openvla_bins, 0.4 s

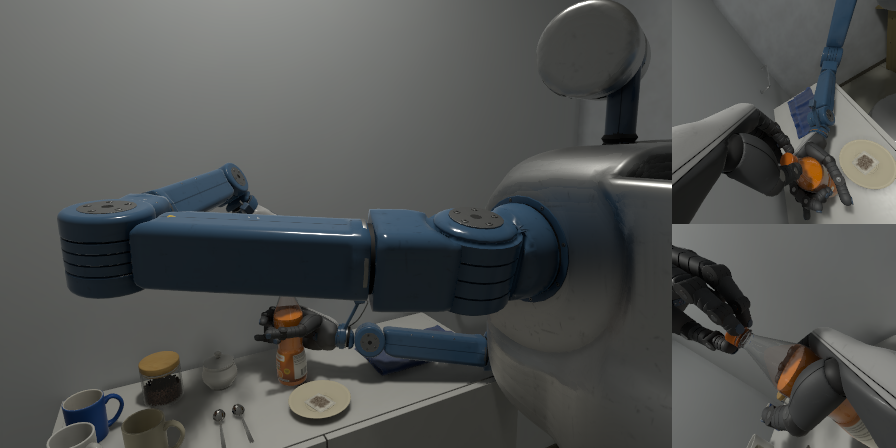R -183 257 1076, -83 1 -55, -54 -20 82, 28, tips 25 14 176, 31 72 168, 8 54 144, -13 46 137, -39 128 154. L -127 133 1082, 5 97 22, -84 16 -52, 17, tips 33 -45 176, 33 -86 179, 7 -81 176, -14 -61 79, -31 -59 73. Camera 636, -5 -98 -21

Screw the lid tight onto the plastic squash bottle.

128 127 130 131 132 128 23 128 128 128 128 128 128 128 128 128 128 128 128 128 128 128 128 128 128 129 125 127 5 124 128 128 128 128 128 128 128 128 128 128 128 128 128 128
